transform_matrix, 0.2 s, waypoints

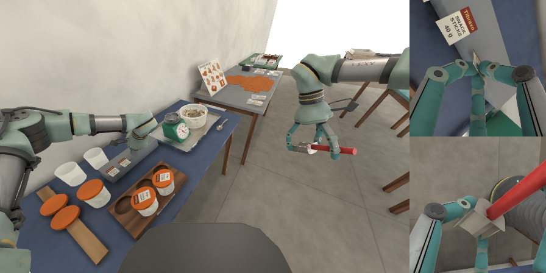R 445 -371 1048, -36 -31 -88, -55 83 -7, 89, tips 0 -11 147, 68 41 144, -54 42 145. L 577 344 890, 21 52 -83, 31 77 56, 0, tips 0 10 145, 6 -3 144, -6 -3 144. Base. Head 0 40. Camera 112 -1 1369, 76 0 -65, 0 -100 0
right matrix: -0.756 -0.550 -0.355 0.445 -0.461 0.833 -0.307 -0.371 0.465 -0.069 -0.883 1.048; gripper: 0.089; thumb: 0.000 -0.011 0.147; index: 0.068 0.041 0.144; middle: -0.054 0.042 0.145
left matrix: -0.926 0.312 0.214 0.577 0.378 0.769 0.516 0.344 -0.003 0.558 -0.830 0.890; gripper: 0.000; thumb: 0.000 0.010 0.145; index: 0.006 -0.003 0.144; middle: -0.006 -0.003 0.144
base: 0.000 0.000 0.000
head: 0.000 0.699

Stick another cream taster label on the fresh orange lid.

right matrix: -0.756 -0.550 -0.355 0.445 -0.460 0.832 -0.308 -0.371 0.465 -0.070 -0.882 1.048; gripper: 0.075; thumb: 0.000 0.012 0.133; index: 0.066 0.031 0.146; middle: -0.048 0.021 0.147
left matrix: -0.970 0.201 0.137 0.531 0.244 0.800 0.549 0.366 0.001 0.565 -0.825 0.918; thumb: 0.000 0.004 0.142; index: -0.002 0.001 0.139; middle: 0.002 0.001 0.139
head: 0.001 0.699
